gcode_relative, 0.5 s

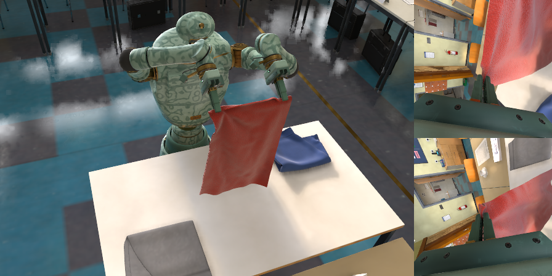R 640 -85 1343, 84 0 -54, -54 0 -84, 4. L 641 166 1339, 84 0 -55, -55 1 -84, 4. Base. Camera 1530 -451 2150, -67 25 -70, 32 95 4

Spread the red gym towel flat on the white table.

T1 G91 G1 X66.2 Y5.4 Z-4.0 A0.1 B-3.8 C0.2 S0.0
T2 G91 G1 X66.0 Y9.1 Z-3.4 A0.0 B-3.6 C0.0 S0.0
